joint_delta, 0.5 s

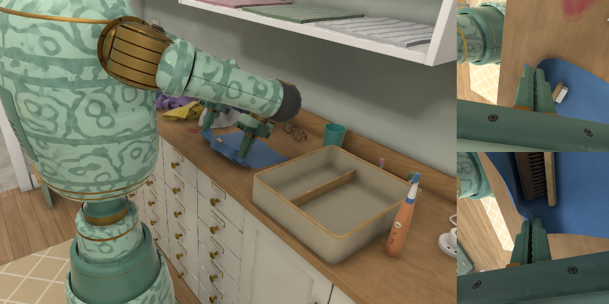R joints 72 21 -91 76 -122 111 -71, 410 -106 50, -45 1 -89, 89 0 -45, 2. L joints 76 21 -96 77 132 -107 -1, 409 105 55, -45 -1 -89, 89 -1 -45, 2. Torso joints 384. Base. Camera -200 -851 600, 52 70 -49, 81 -58 3

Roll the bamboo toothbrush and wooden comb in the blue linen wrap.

R510482490449516520459499 L502480500446535471481498 B500500500
